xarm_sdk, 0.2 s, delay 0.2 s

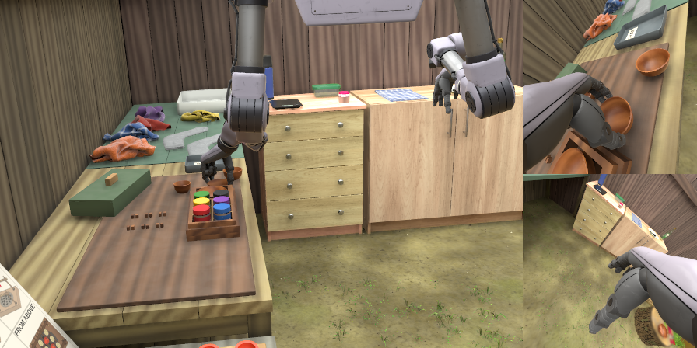R 430 -330 245, 0 0 -100, 100 0 0, 96, tips 15 -12 123, 26 105 124, 5 106 125, -16 106 122, -40 102 103. L 343 381 49, 0 0 -100, -61 -79 0, 71, tips 15 -5 124, 24 -91 126, 5 -91 125, -11 -40 65, -27 -37 59. Base. Camera -1271 166 600, 95 5 -31, 3 -100 -5
right.set_servo_cartesian([429.9, -330.2, 244.7, 179.9, 0.1, 89.8])
right.set_gripper_position(850)
right.move_thumb(15.0, -12.1, 123.1)
right.move_index(25.9, 105.4, 124.4)
right.move_middle(5.0, 106.3, 125.3)
right.move_ring(-16.1, 106.2, 121.7)
right.move_little(-39.7, 102.0, 103.2)
left.set_servo_cartesian([343.5, 381.3, 49.5, 179.9, -0.1, -37.4])
left.set_gripper_position(626)
left.move_thumb(14.8, -4.9, 124.3)
left.move_index(24.5, -90.6, 125.6)
left.move_middle(5.0, -90.6, 125.1)
left.move_ring(-11.3, -40.3, 65.2)
left.move_little(-27.0, -37.4, 59.1)
base.move(0.0, 0.0, 0.0)

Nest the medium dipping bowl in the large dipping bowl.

right.move_thumb(15.0, -12.0, 123.1)
left.set_servo_cartesian([343.6, 381.3, 61.8, 179.9, -0.1, -37.4])
left.set_gripper_position(476)
left.move_thumb(19.0, -51.5, 114.5)
left.move_index(22.5, -64.4, 123.5)
left.move_middle(5.0, -66.6, 121.1)
left.move_ring(-11.4, -40.3, 60.9)
left.move_little(-27.0, -37.4, 55.3)
